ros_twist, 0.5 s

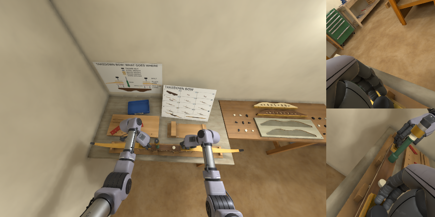R 441 -174 113, -1 -1 -100, 7 100 -1, 39, tips 15 20 124, 23 74 125, 5 73 125, -11 40 66, -27 38 59. L 455 136 112, 1 0 -100, 54 84 1, 39, tips 15 -19 124, 23 -74 125, 5 -74 125, -11 -40 66, -27 -38 59. Base. Head 0 58. Camera 229 0 968, 53 0 -85, 0 -100 0

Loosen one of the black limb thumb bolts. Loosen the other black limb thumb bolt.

right_twist: {linear: {x: 0.000, y: 0.000, z: 0.002}, angular: {x: 0.01, y: -0.01, z: -1.52}}
right_gripper: {position: 0.027}
right_thumb: {thumb_x: 0.000, thumb_y: 0.013, thumb_z: 0.000}
right_index: {index_x: 0.000, index_y: -0.013, index_z: -0.001}
right_middle: {middle_x: 0.000, middle_y: -0.013, middle_z: 0.000}
right_ring: {ring_x: 0.000, ring_y: 0.000, ring_z: 0.000}
right_little: {little_x: 0.000, little_y: 0.000, little_z: 0.000}
left_twist: {linear: {x: -0.001, y: -0.001, z: 0.001}, angular: {x: 0.00, y: 0.01, z: -1.51}}
left_gripper: {position: 0.025}
left_thumb: {thumb_x: -0.001, thumb_y: -0.015, thumb_z: 0.002}
left_index: {index_x: -0.001, index_y: 0.015, index_z: 0.000}
left_middle: {middle_x: 0.000, middle_y: 0.014, middle_z: 0.000}
left_ring: {ring_x: 0.000, ring_y: 0.000, ring_z: 0.000}
left_little: {little_x: 0.000, little_y: 0.000, little_z: 0.000}
cmd_vel: {linear: {x: 0.000, y: 0.000}, angular: {z: 0.000}}
head: {pan: 0.00, tilt: 0.00}
